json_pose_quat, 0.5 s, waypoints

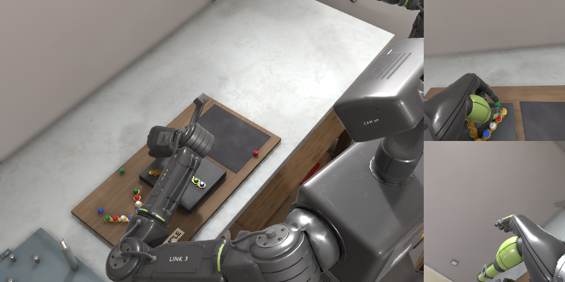R 368 -256 489, 30 95 6, 95 -30 7, 96, tips 15 -12 123, 21 106 124, 4 106 125, -13 107 122, -28 104 102. L 536 88 69, 25 -38 -89, -84 -54 -1, 2, tips 15 -34 125, 16 -58 126, 6 -44 69, -10 -40 61, -21 -40 55. Camera -157 536 1093, 48 -41 -78, -65 -76 0
{"right": {"position": [0.368, -0.256, 0.489], "rotation": [0.410, -0.536, -0.426, -0.603], "gripper": 0.096, "thumb": [0.015, -0.012, 0.123], "index": [0.021, 0.106, 0.124], "middle": [0.004, 0.106, 0.125], "ring": [-0.013, 0.107, 0.122], "little": [-0.028, 0.104, 0.102]}, "left": {"position": [0.536, 0.088, 0.069], "rotation": [0.109, 0.854, -0.466, 0.206], "gripper": 0.002, "thumb": [0.015, -0.034, 0.125], "index": [0.016, -0.058, 0.126], "middle": [0.006, -0.044, 0.069], "ring": [-0.010, -0.040, 0.061], "little": [-0.021, -0.040, 0.055]}}

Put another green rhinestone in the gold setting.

{"right": {"position": [0.368, -0.256, 0.488]}, "left": {"position": [0.522, 0.085, 0.066], "rotation": [0.113, 0.846, -0.479, 0.203], "gripper": 0.000, "thumb": [0.016, -0.038, 0.123], "index": [0.017, -0.054, 0.124], "ring": [-0.010, -0.041, 0.060]}}
